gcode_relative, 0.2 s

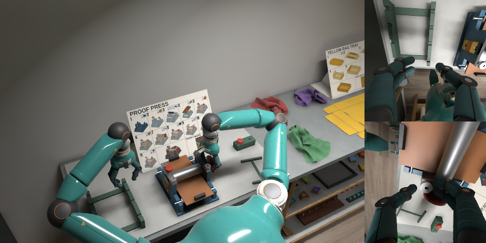R 382 -173 163, 1 -1 -100, 98 20 1, 33, tips 0 -26 145, 12 24 146, -12 25 146. L 448 168 221, -1 1 -100, -12 -99 0, 42, tips 0 30 145, 12 -29 147, -12 -29 147. Base. Camera -372 443 1177, 65 -42 -63, -54 -84 0

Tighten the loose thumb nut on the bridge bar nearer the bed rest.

T1 G91 G1 X0.6 Y-0.9 Z-0.4 A-0.4 B0.2 C25.6 S24.3
T1 M100 (thumb) 0.0 7.4 0.1
T1 M100 (index) 0.0 -6.9 0.1
T1 M100 (middle) 0.0 -7.6 0.1
